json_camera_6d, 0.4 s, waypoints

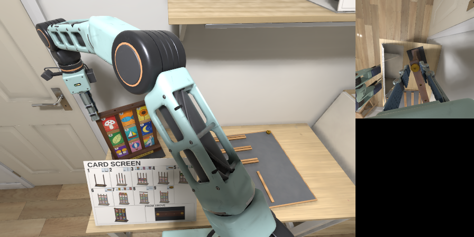R -319 -25 655, 0 70 71, -41 -65 64, 34. Base. Camera 830, 0 -69 -72
{"arm": {"position": [-0.319, -0.025, 0.655], "rotation": [-0.913, 0.291, -0.286, -0.409, -0.649, 0.642], "gripper": 0.034}, "base": [0.000, 0.000, 0.000]}

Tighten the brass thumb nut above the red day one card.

{"arm": {"position": [-0.319, -0.025, 0.656], "rotation": [-0.239, 0.694, -0.679, -0.971, -0.168, 0.169], "gripper": 0.034}, "base": [0.000, 0.000, 0.000]}
